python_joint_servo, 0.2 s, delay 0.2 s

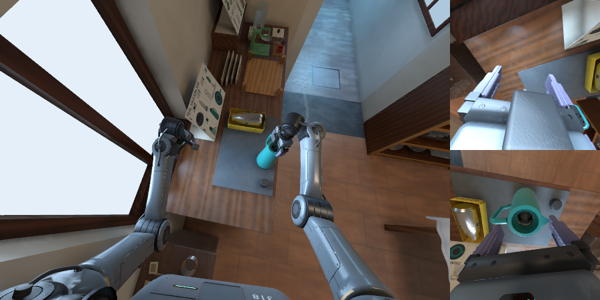R joints 32 0 8 59 -70 -94 -42, 564 -217 1126, 0 0 -100, -97 -26 0, 94. L joints 10 -3 3 94 -13 -105 66, 487 232 1146, 0 0 -100, 83 -56 0, 94. Torso joints 780. Base. Camera 216 6 1888, 36 4 -93, 11 -99 0
right.servo_j([0.563, 0.009, 0.137, 1.038, -1.228, -1.644, -0.724])
right.gripper.move(0.094)
left.servo_j([0.180, -0.045, 0.045, 1.642, -0.224, -1.828, 1.156])
left.gripper.move(0.094)
torso.move(0.780)
base.move(0.000, 0.000, 0.000)

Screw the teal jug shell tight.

right.servo_j([0.564, 0.032, 0.096, 1.020, -1.217, -1.597, -1.499])
left.servo_j([0.180, -0.045, 0.045, 1.645, -0.224, -1.831, 1.156])
torso.move(0.779)
